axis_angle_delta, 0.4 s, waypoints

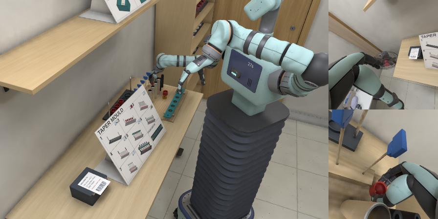R 155 -635 55, -5 18 -98, 27 -94 -19, 26, tips 12 19 104, 18 58 106, 3 58 105. L 439 113 551, 0 0 -100, -100 0 0, 81, tips 13 10 103, 18 -89 104, 3 -90 105. Base. Camera 949 743 1067, -43 -67 -61, -86 51 5

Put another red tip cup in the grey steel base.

right position: 0.0 0.0 0.8; gripper: 1.2; thumb: 0.1 1.2 -0.2; index: 0.0 -0.9 -0.2; middle: 0.1 -0.3 -0.1
left position: 0.0 0.0 0.0; rotation: -0.99 -0.13 -0.07 0.1
base: 0.0 0.0 0.0
